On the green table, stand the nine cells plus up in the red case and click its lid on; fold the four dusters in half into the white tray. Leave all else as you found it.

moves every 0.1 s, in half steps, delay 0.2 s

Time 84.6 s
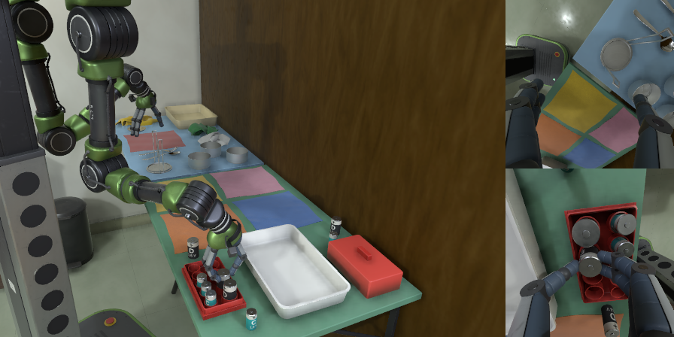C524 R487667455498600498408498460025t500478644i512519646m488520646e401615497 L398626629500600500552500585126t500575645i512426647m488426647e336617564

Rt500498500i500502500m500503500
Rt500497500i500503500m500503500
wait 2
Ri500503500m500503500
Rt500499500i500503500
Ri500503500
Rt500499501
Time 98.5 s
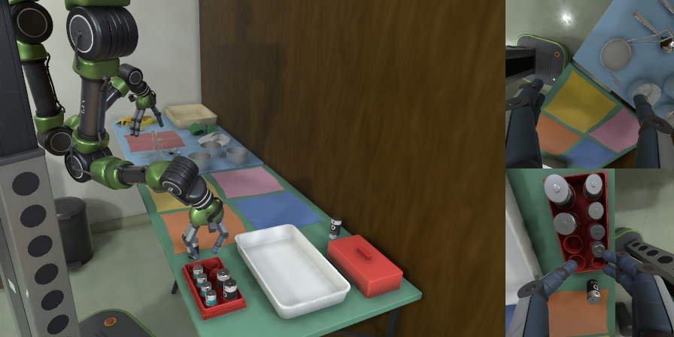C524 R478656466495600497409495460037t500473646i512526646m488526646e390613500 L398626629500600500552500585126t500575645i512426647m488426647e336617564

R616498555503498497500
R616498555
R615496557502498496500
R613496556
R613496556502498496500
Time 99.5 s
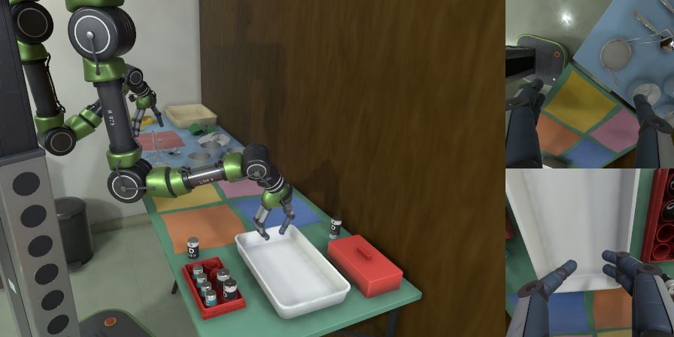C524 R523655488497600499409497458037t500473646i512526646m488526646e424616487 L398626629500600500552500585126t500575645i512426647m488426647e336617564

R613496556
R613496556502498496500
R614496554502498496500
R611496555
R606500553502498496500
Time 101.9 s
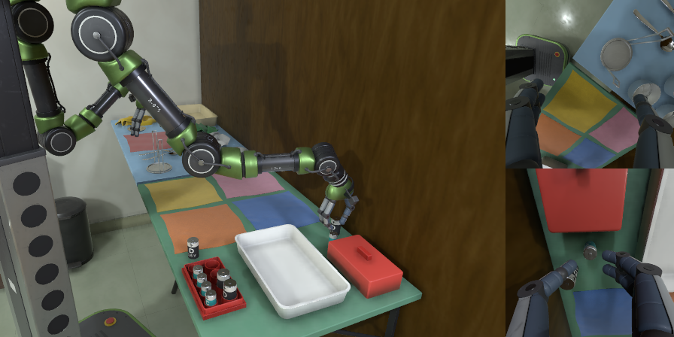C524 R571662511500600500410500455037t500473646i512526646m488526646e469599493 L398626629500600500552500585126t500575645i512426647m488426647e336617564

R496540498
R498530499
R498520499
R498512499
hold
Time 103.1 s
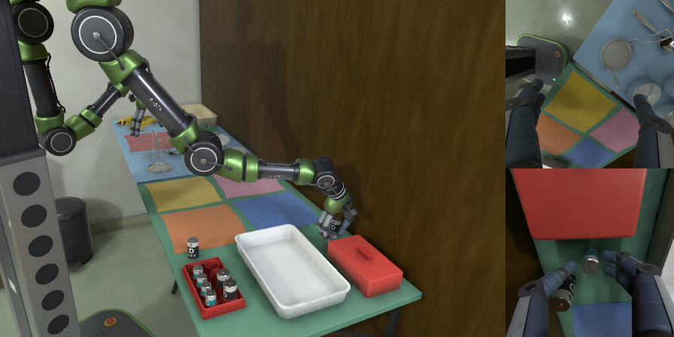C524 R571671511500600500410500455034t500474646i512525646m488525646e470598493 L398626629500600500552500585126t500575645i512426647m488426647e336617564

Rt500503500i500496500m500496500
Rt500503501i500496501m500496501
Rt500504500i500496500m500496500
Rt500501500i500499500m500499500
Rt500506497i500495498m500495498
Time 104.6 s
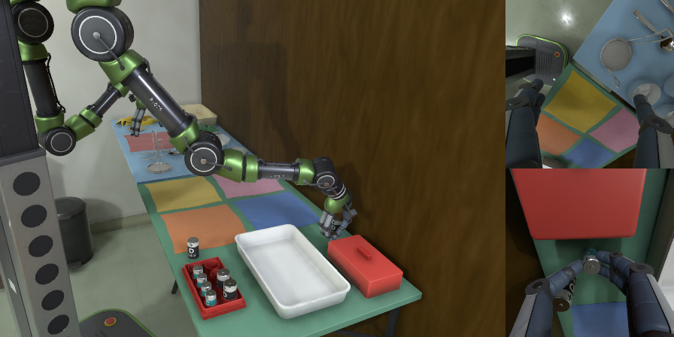C524 R571669511500600500410500455016t500484644i512517646m488517646e470599493 L398626629500600500552500585126t500575645i512426647m488426647e336617564

R485392495
R470402489
R440432478
R416460468
R395482461500502500500
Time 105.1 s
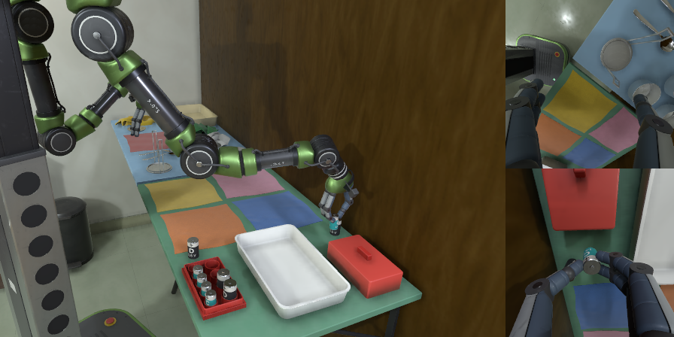C524 R568651510500600500410500455016t500484644i512517646m488517646e465602492 L398626629500600500552500585126t500575645i512426647m488426647e336617564

R385492458
R381496457
R380498454
R380498454499502502500
R380498454
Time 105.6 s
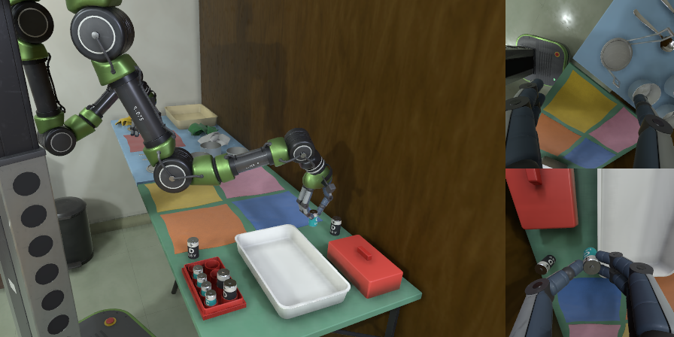C524 R549647503501600500410501456016t500484644i512517646m488517646e449610489 L398626629500600500552500585126t500575645i512426647m488426647e336617564

R381498457
R381498457
R382500455
R380500454500502500500
R380500454
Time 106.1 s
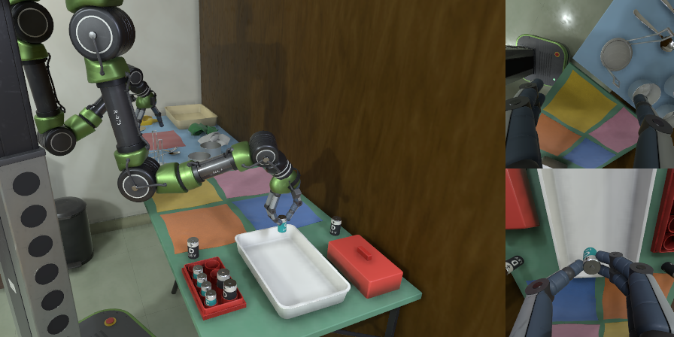C524 R523647493501600500410501457016t500484644i512517646m488517646e421616487 L398626629500600500552500585126t500575645i512426647m488426647e336617564

R380498454
R382498455499502502500
R382498455
R381500457499502502500
R381500457
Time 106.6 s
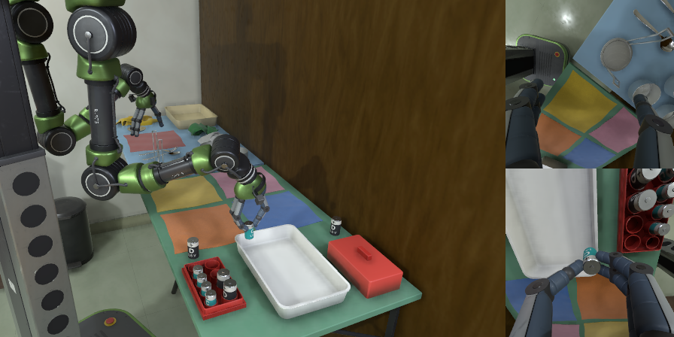C524 R501647484501600500409501458016t500484644i512517646m488517646e403616489 L398626629500600500552500585126t500575645i512426647m488426647e336617564

R382500455500502500500t500513495m500487495
R384502456
R397516461
R415532469499502502500
R446550479
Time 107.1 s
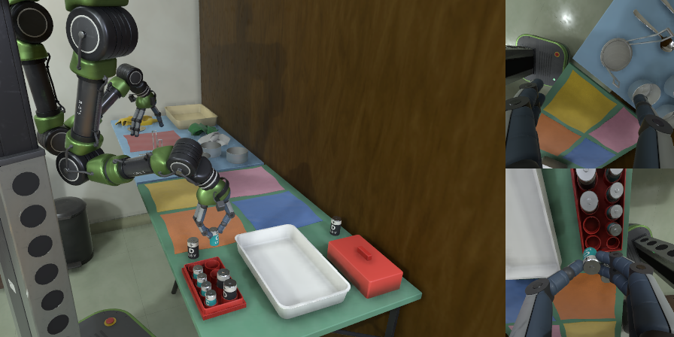C524 R475648474501600500409501459016t500484644i512517646m488517646e381609505 L398626629500600500552500585126t500575645i512426647m488426647e336617564

R471558487
R488556493
R497542497
R498526499
R498512499
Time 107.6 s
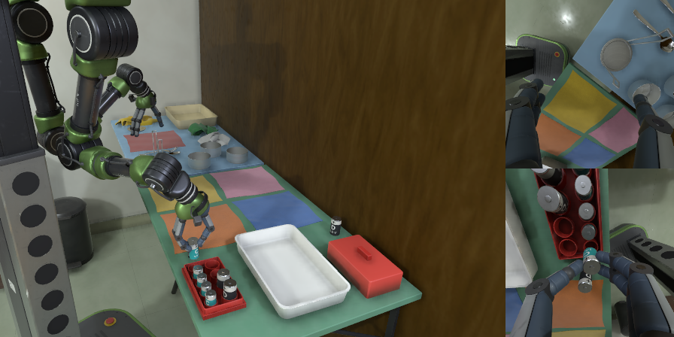C524 R466658471500600500408500460016t500484644i512517646m488517646e379606513 L398626629500600500552500585126t500575645i512426647m488426647e336617564

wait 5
R501500498
hold
hold
hold
R501500498
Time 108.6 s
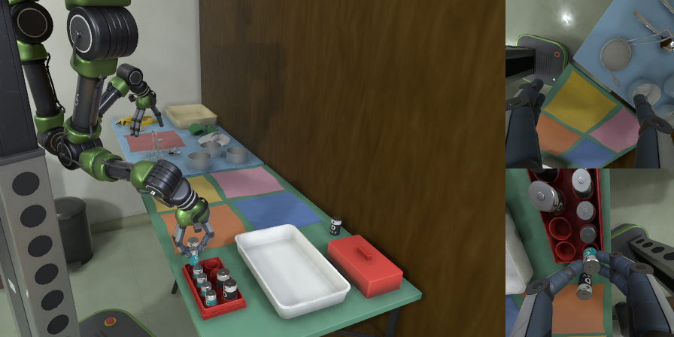C524 R466660471500600500408500460016t500484644i512517646m488517646e378606513 L398626629500600500552500585126t500575645i512426647m488426647e336617564

R501504498499500502500
R501510498499500506500m500486494
R503512499499500508500
R503514499500500509500
R503514499
R500514500
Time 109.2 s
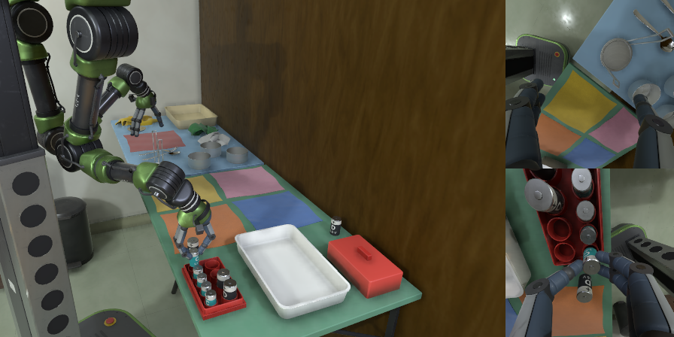C524 R466662471497600499408497460016t500484644i512517646m488517646e379607511 L398626629500600500552500585126t500575645i512426647m488426647e336617564

R498514499
R498512499
R498514499
R498514499
R498514499
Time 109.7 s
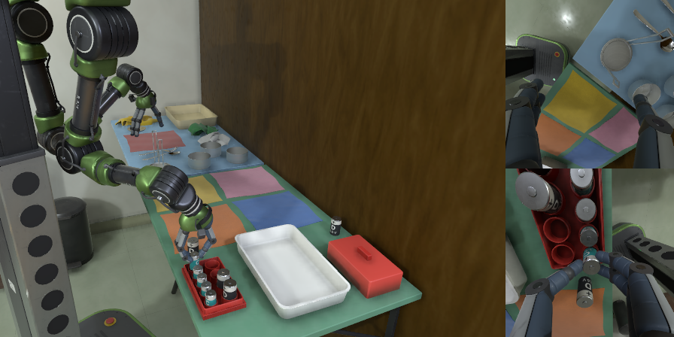C524 R466665471495600500408495460016t500484644i512517646m488517646e380607509 L398626629500600500552500585126t500575645i512426647m488426647e336617564

R499514497
R499514497
R499514497
R498514499
R500512500
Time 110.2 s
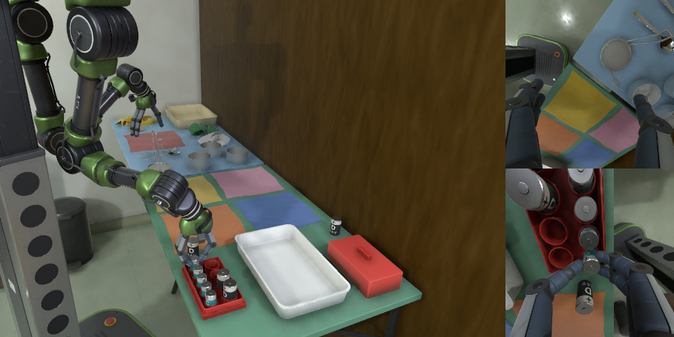C524 R466669471495600500408495460016t500484644i512517646m488517646e380607509 L398626629500600500552500585126t500575645i512426647m488426647e336617564

R500508500
R501506498
R498500499
hold
hold
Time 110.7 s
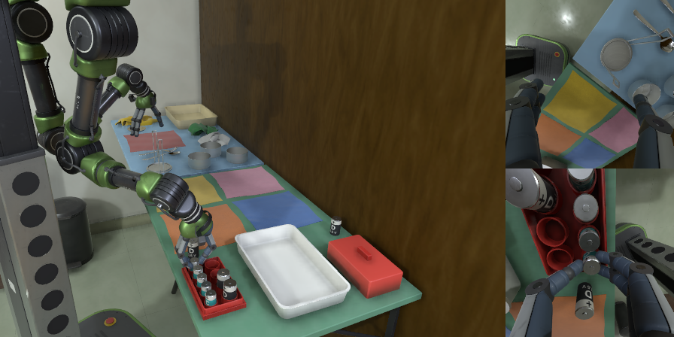C524 R466670471495600500408495460016t500484644i512517646m488517646e380607509 L398626629500600500552500585126t500575645i512426647m488426647e336617564

hold
hold
R499500497
Rt500510497i500491497m500489496
Rt500504499i500496499m500496499
Rt500499500i500501500m500501500
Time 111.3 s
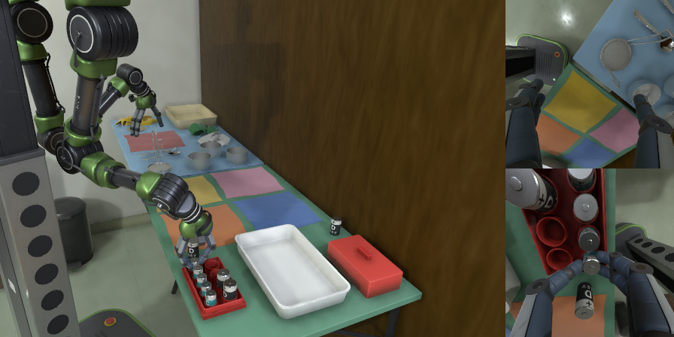C524 R466670471495600500408495460016t500484644i512517646m488517646e380607509 L398626629500600500552500585126t500575645i512426647m488426647e336617564

Rt500498500i500502500m500502500
R501500498t500497500i500503500m500503500
Rt500496500i500504500m500504500
Rt500495500i500505500m500505500
R498498499t500495500m500504500
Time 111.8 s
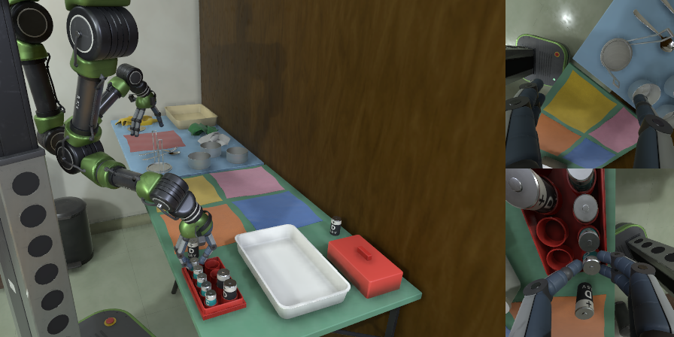C524 R466670471495600500408495460023t500480645i512520646m488521646e380607509 L398626629500600500552500585126t500575645i512426647m488426647e336617564

Ri500503500
Rt500498501
hold
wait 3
R498480499t500495500i500505500m500505500
R500462500
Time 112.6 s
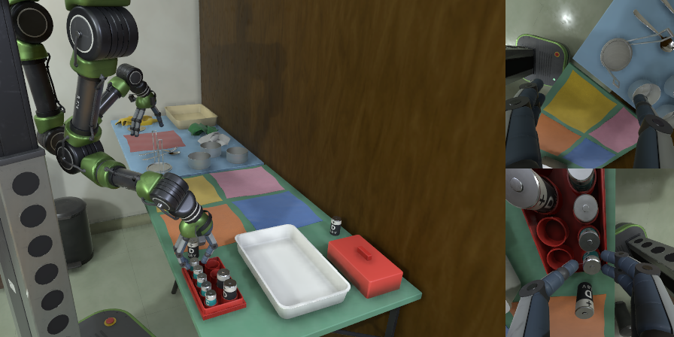C524 R466670471495600500408495460033t500475646i512524646m488524646e380607509 L398626629500600500552500585126t500575645i512426647m488426647e336617564

R498440505500496500500
R495434515500492500500
R491444531501482498500
R486464546502472496500
R486482557502466496500
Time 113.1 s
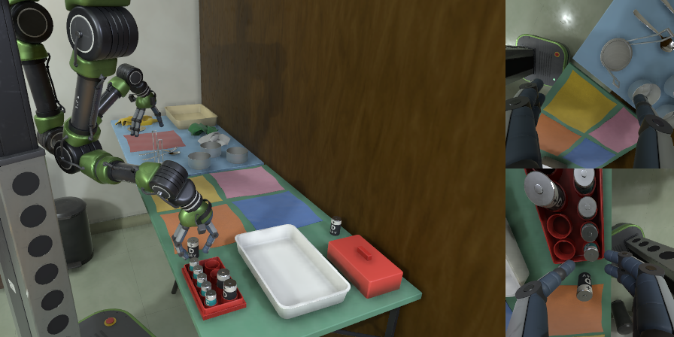C524 R466661472495600499410495458042t500470646i512529646m488529646e379607509 L398626629500600500552500585126t500575645i512426647m488426647e336617564

R485490563502462496500
R485494563502462496500
R487496549502470496500
hold
R497500512
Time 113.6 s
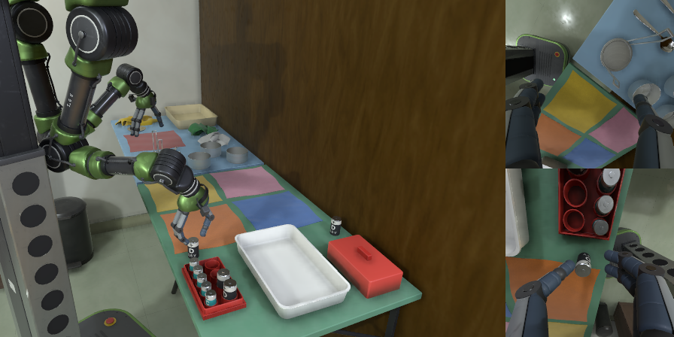C524 R463657484498600499422498437042t500470646i512529646m488529646e371604505 L398626629500600500552500585126t500575645i512426647m488426647e336617564

hold
R500500500
hold
hold
R498500499500494500500
R498500499501486498500
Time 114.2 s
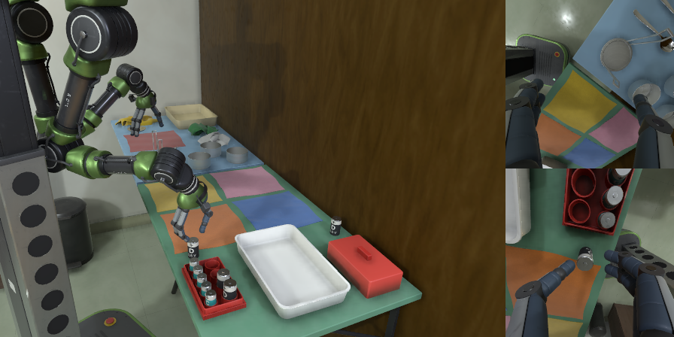C524 R463657487499600499426499433042t500470646i512529646m488529646e369603503 L398626629500600500552500585126t500575645i512426647m488426647e336617564

R499502502501476498500
R499502502501468498500
R498502504501462498500
R497502503502460501500
R498502504503458499500
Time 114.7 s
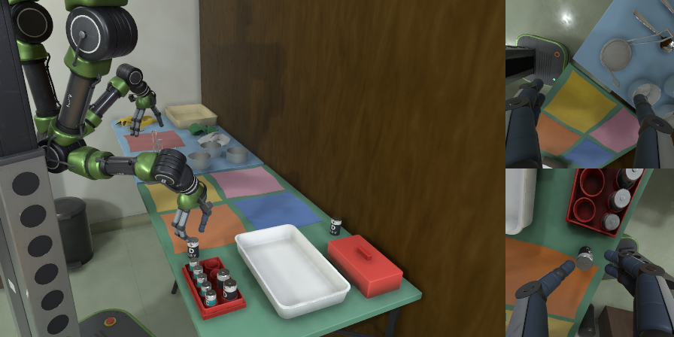C524 R463657488500600499435499424042t500470646i512529646m488529646e370604503 L398626629500600500552500585126t500575645i512426647m488426647e336617564

R498502504503458499500
R497504507500458500500
R497508512500460500500
R495510515500460500500
R495512517500460500500
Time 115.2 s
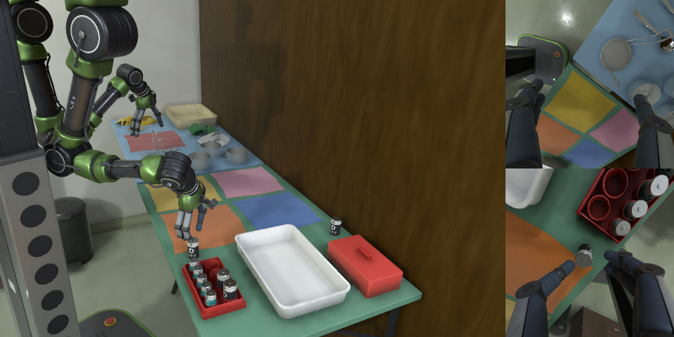C524 R463658489500600500461500408042t500470646i512529646m488529646e374606503 L398626629500600500552500585126t500575645i512426647m488426647e336617564

R495518515500464500500
R494524513500468500500
R496534509500478500500
R496540505
R499536502
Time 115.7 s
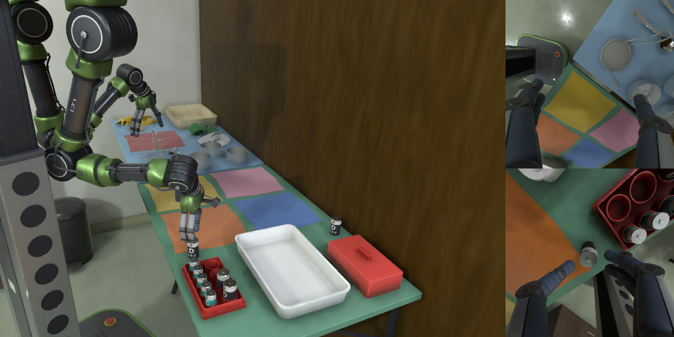C524 R462662492500600500486500401042t500470646i512529646m488529646e376608499 L398626629500600500552500585126t500575645i512426647m488426647e336617564

R498528499
hold
R499508497
hold
hold
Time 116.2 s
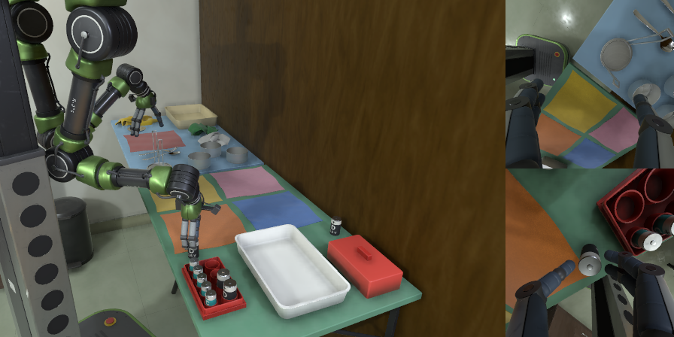C524 R462668493500600500489500401042t500470646i512529646m488529646e377608498 L398626629500600500552500585126t500575645i512426647m488426647e336617564

hold
Rt500505500i500496500m500496500
Rt500511500i500489500m500489500
Rt500505499i500496500m500496500
Rt500503500i500498500m500498500
Rt500502500i500499500m500499500
Rt500510497i500493498m500493498
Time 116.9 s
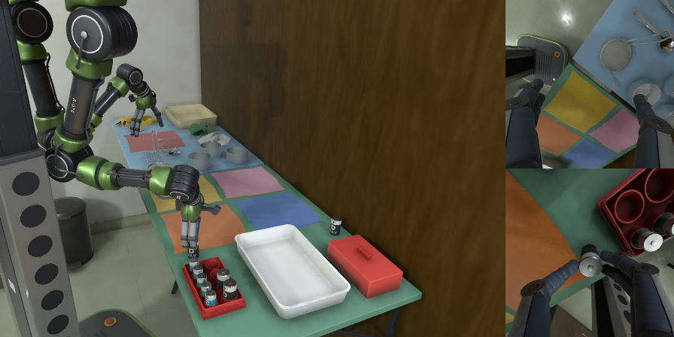C524 R462668493500600500489500401030t500476645i512523647m488523647e377608498 L398626629500600500552500585126t500575645i512426647m488426647e336617564

Rt500517494i500487496m500487496
Rt500519492i500485495m500485495
Rm500485495
hold
Rt500516494i500485495m500484495
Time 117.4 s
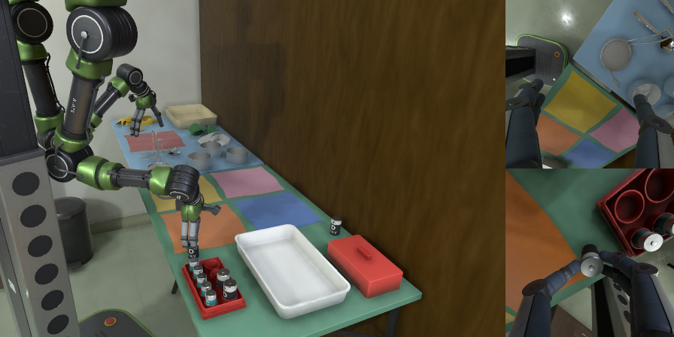C524 R462668493500600500489500401024t500480644i512521646m488522646e377608498 L398626629500600500552500585126t500575645i512426647m488426647e336617564

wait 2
R498478499
R498456499
R499424497
R502408495502502501500
R508414486502512501500
